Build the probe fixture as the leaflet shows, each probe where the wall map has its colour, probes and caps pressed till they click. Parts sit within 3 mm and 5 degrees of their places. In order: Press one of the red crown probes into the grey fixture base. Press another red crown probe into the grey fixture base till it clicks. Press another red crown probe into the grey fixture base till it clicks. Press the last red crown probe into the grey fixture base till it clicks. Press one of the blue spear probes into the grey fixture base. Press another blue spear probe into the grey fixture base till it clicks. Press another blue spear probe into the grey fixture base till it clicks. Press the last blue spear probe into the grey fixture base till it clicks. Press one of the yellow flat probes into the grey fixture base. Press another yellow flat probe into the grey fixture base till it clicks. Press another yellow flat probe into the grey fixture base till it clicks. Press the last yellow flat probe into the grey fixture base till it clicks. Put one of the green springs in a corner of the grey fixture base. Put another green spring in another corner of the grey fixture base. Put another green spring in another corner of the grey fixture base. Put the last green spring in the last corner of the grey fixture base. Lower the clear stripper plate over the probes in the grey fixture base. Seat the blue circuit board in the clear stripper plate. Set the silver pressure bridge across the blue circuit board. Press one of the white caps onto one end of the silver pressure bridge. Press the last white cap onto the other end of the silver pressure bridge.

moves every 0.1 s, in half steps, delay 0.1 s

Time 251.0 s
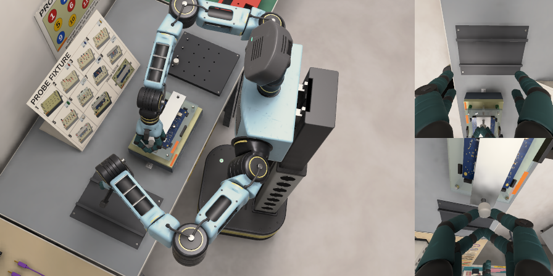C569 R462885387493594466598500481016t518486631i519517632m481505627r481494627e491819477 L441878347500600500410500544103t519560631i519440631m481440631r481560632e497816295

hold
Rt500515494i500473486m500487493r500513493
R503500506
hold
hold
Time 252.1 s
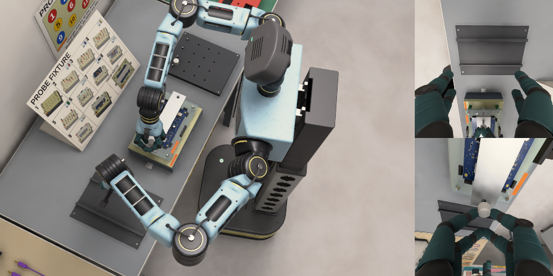C569 R462885388493594466598500481015t519485631i519517631m481505627r481494627e491819477 L441878347500600500410500544103t519560631i519440631m481440631r481560632e497816295

R502508500
R502510500
R502512502
R502512502
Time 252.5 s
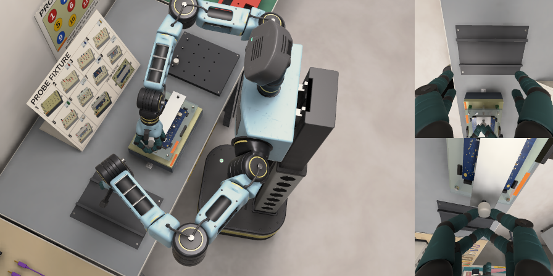C569 R462887387493594466598500481015t519485631i519517631m481505627r481494627e491820477 L441878347500600500410500544103t519560631i519440631m481440631r481560632e497816295

R502510502
hold
Rt499516493i501473486
Ri501473486
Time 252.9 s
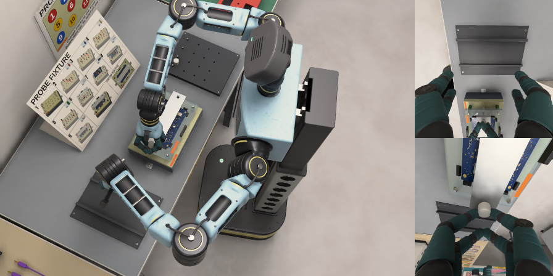C569 R462888387493594466598500481015t519485631i519517631m481505627r481494627e491821477 L441878347500600500410500544103t519560631i519440631m481440631r481560632e497816295

Ri501473486
Ri502473486
R502500502i502473486
R502506502i502473486
R502510502i502473486
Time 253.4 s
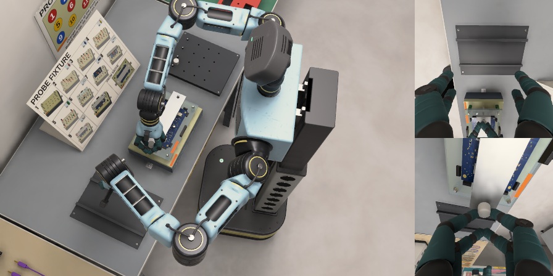C569 R462888387493594466598500481015t518485631i519517631m481505627r481494627e491821477 L441878347500600500410500544103t519560631i519440631m481440631r481560632e497816295

R502514502i502473486
R502512502i502473486
R502514502i501473486m500486492
R502514502t500517493i501472485r500514492
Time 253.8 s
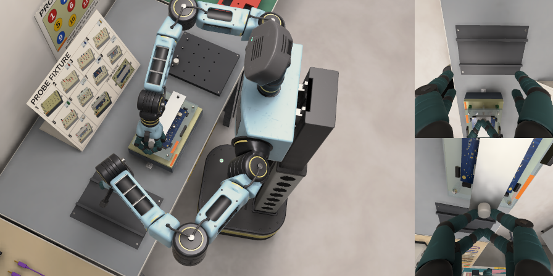C569 R462890387493594466598500481015t518485631i519516631m481505627r481494627e491821476 L441878347500600500410500544103t519560631i519440631m481440631r481560632e497816295

Rt501518492i501471484m500484490r500516491
R502508500t501519492i501470484m500483490r500517490
R502502500t501520491i501469483m500482489r500518489
R502496502t500521491i501468482m500481488r500519489
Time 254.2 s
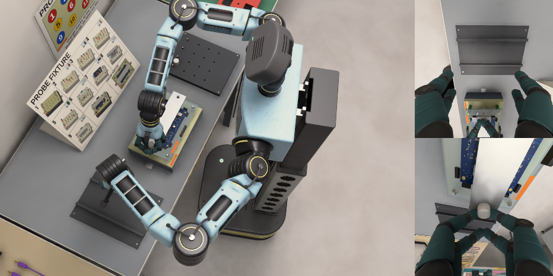C569 R462890387493594466598500481015t518485631i519516630m481504627r481494627e491822476 L441878347500600500410500544103t519560631i519440631m481440631r481560632e497816295

R502492502i501468482
R502490502i501468482
Ri501468482
Ri501468482
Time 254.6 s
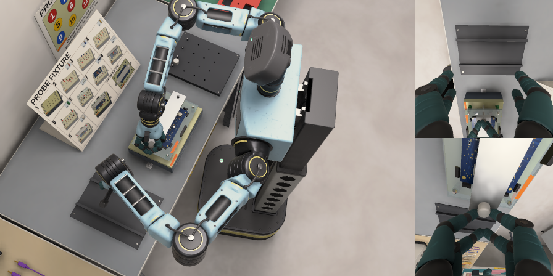C569 R462890387494594466598500481015t518485631i519516631m481504627r481494627e491821476 L441878347500600500410500544103t519560631i519440631m481440631r481560632e497816295

Rt500520491i501468482m500482489r500518489
Ri501469482
Ri501469483m500483490r500517490
R502494502t500515494i501476489m500487493r500513493
R502496502t500505498i500491497m500495498r500505498
R502498502t500499500i500501500m500501500r500499500
Rt500497500i500503500m500503500r500497500
R502498502t500495500i500504500m500505500r500495500
R503486506t500492500i500508500m500513502r500489502
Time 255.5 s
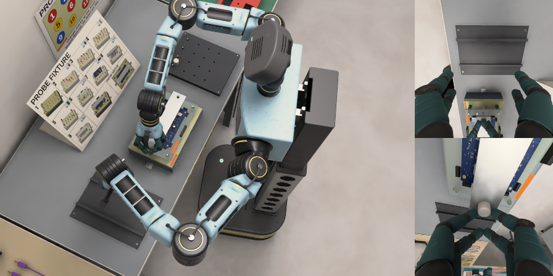C569 R462889387493594466598500481021t518482631i519519631m481507628r481491628e491821477 L441878347500600500410500544103t519560631i519440631m481440631r481560632e497816295

R507474515t500494500i500506500m500514503r500488503
R512470543500498500500t500497500i500502500m500512503r500489503
R519476574502496500500m500508502
R524486603500494500500r500496501
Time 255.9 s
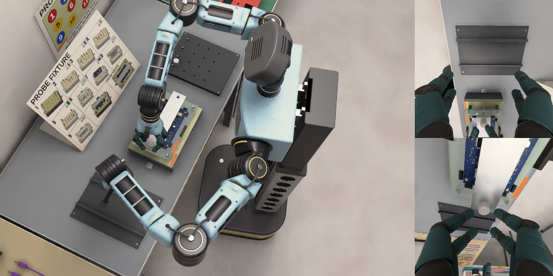C569 R462886391493594466598500481032t518476631i519525631m481520630r481480630e492820479 L441878347500600500410500544103t519560631i519440631m481440631r481560632e497816295

R527494621500494500500
R529502629500492500500r500498500e551498607
R531506631502492498500m500501500
R531512631502492498500
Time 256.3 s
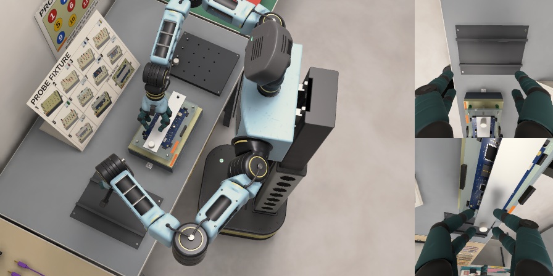C569 R466885411494594465599501485031t518476631i519524631m481523631r481477631e498818496 L441878348500600500410500544103t519560631i519440631m481440631r481560632e497816295

R531514631502492498500
R531518631
R531520631502494498500
R531522631502492500500
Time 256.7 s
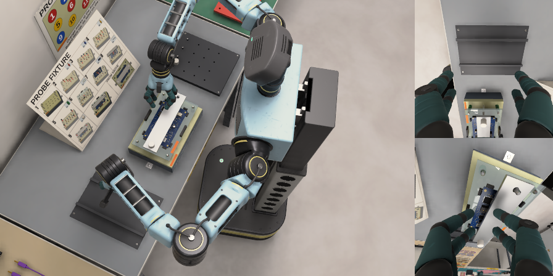C569 R471887432496594465599501489031t518476631i519523631m481523631r481476631e511820513 L441878347500600500410500544103t519560631i519440631m481440631r481560632e497816295

R531526631502492500500e597516566
R531530629502492498500
R528534627502494498500
R530540627502494498500
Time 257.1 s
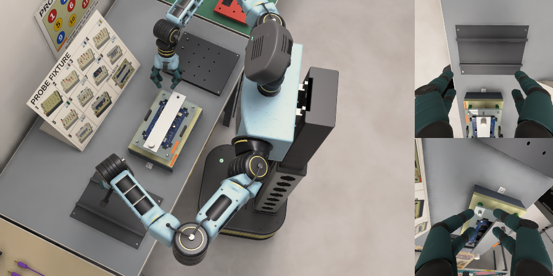C569 R475891454497594465600500493031t518476631i519523631m481523631r481476631e527823526 L441878348500600500410500544103t519560631i519440631m481440631r481560632e497816295

R530544625502494500500
R529552619502494500500
R526558611502494500500
R522564592
